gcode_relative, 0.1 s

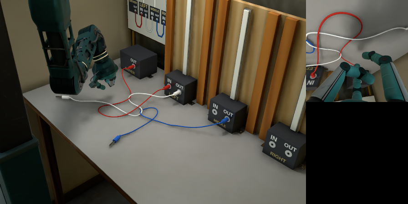R 370 188 906, 29 25 -92, 7 96 28, 35, tips 0 30 107, 21 12 153, -20 12 152. Base. Camera -311 -823 1638, 56 61 -56, 74 -67 1

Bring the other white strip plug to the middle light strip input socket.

G91 G1 X-11.9 Y16.1 Z-0.2 A-0.2 B2.6 C6.8 S34.7
